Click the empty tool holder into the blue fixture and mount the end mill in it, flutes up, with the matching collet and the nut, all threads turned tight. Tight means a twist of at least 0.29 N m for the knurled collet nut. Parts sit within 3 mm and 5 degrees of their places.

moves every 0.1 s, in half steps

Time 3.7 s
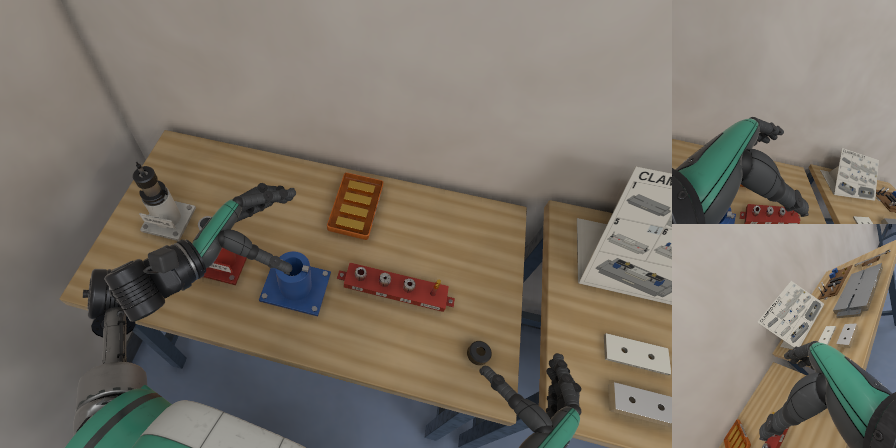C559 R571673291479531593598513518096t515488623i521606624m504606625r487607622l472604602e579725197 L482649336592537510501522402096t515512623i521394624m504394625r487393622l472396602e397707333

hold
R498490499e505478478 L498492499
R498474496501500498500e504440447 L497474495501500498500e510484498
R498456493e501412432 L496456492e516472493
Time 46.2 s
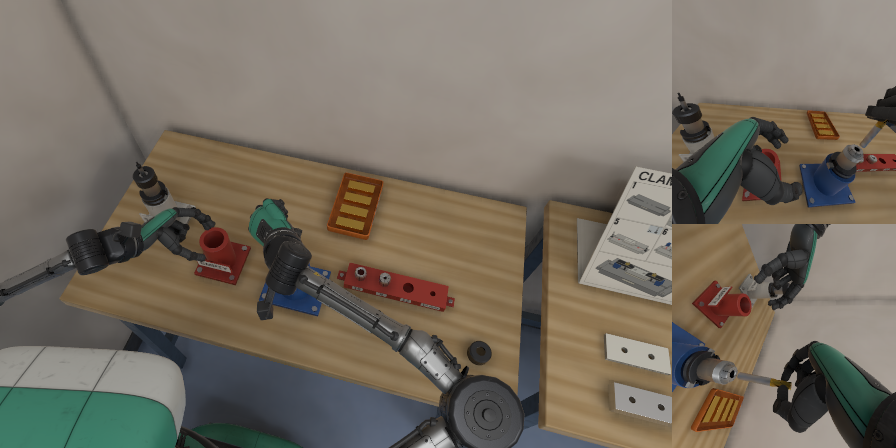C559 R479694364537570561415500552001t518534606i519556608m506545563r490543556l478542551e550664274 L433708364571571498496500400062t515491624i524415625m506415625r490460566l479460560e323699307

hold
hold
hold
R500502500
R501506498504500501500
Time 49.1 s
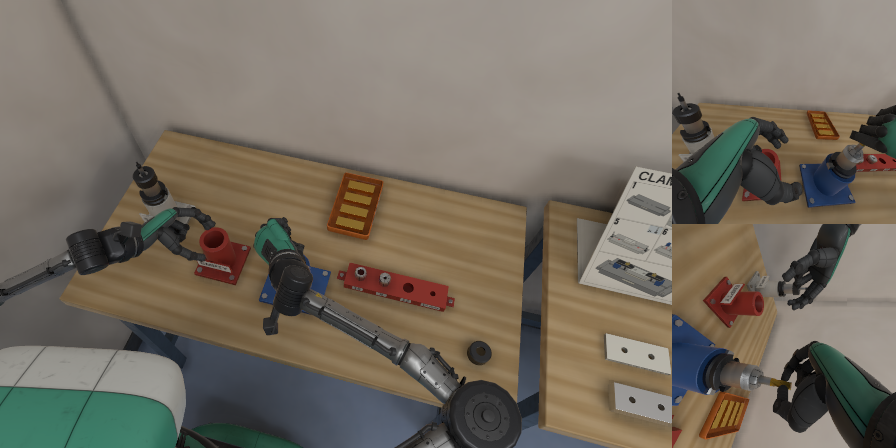C559 R479707363536567565414496552001t518534606i519556608m506545563r490543556l478542551e552672272 L433707364571571498497500400062t515491624i524415625m506415625r490460566l479460560e323699307

R500512500
R501512498
R501510498
R500510500
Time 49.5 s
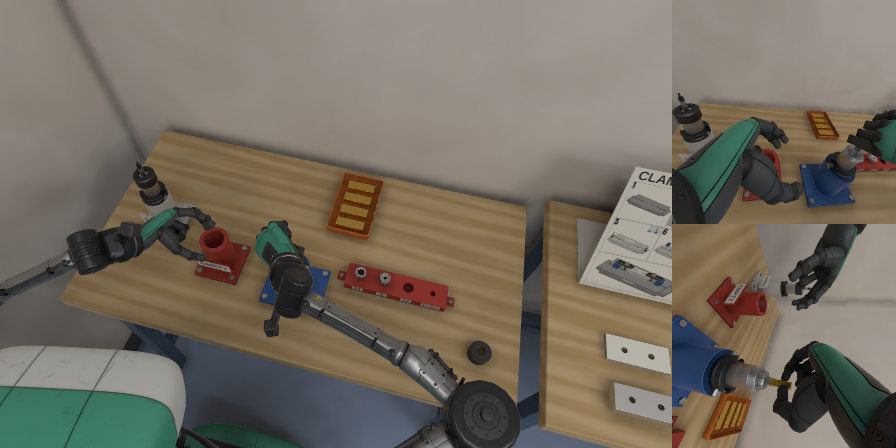C559 R479710363536567565414496552001t518534606i519556608m506545563r490543556l478542551e552673272 L433707364571571498497500400062t515491624i524415625m506415625r490460566l479460560e323699307

R500510500
R501512498
R500498500
hold
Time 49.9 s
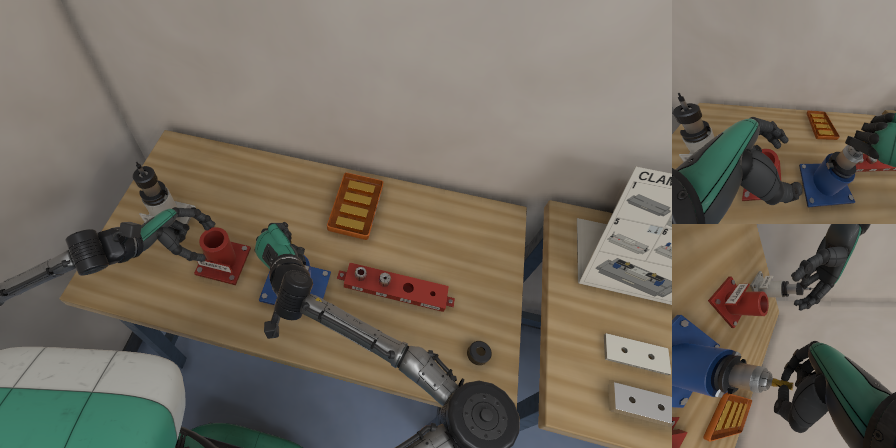C559 R479711363536566565414496552001t517534606i519556608m506545563r490543556l478542551e552673273 L433707364571571498496500400062t515491624i524415625m506415625r490460566l479460560e323699307

R502496501
hold
hold
hold
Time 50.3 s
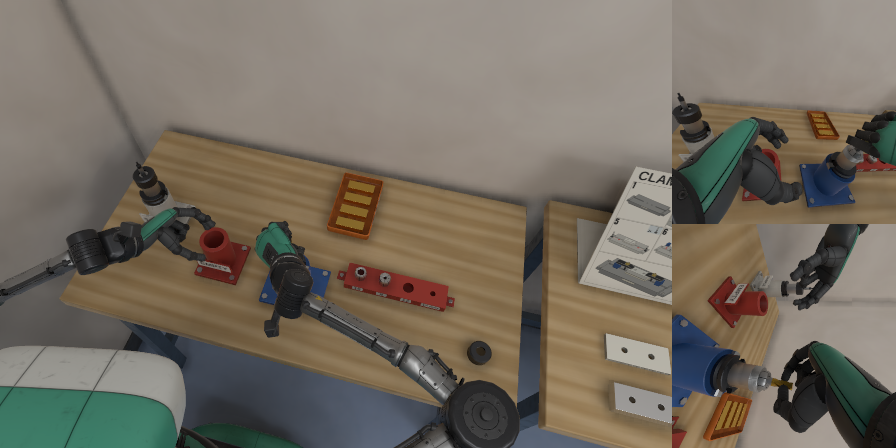C559 R479710363536567565414496552001t517534606i519556608m506545563r490543556l478542551e552673273 L433707364571571498496500400062t515491624i524415625m506415625r490460566l479460560e323699307

R500498500500502500500t501503499i500495497
R500498500500504500500t500501500i500499500
R498500499500504500500t500499500i500501500
Rt500498500i501502500
